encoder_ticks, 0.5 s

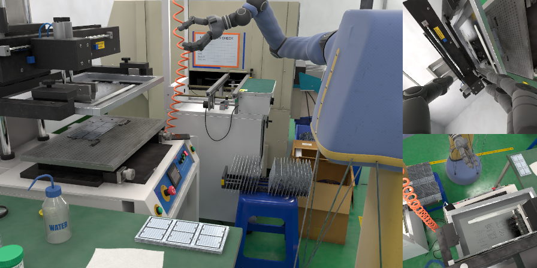R joints 67 71 -30 141 -77 -33 -5, 711 -348 1285, 94 13 -32, -34 58 -74, 71, tips 0 -48 177, 15 46 178, -15 46 178. Torso joints 659. Camera 400 1358 1413, 13 -94 -32, -99 -14 1
2810,2856,1706,3654,1176,1668,1987,71,0,-48,177,15,46,178,-15,46,178,659

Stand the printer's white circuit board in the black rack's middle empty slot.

2692,2779,1682,3663,1346,1480,2317,72,0,-48,177,15,46,178,-15,46,178,658
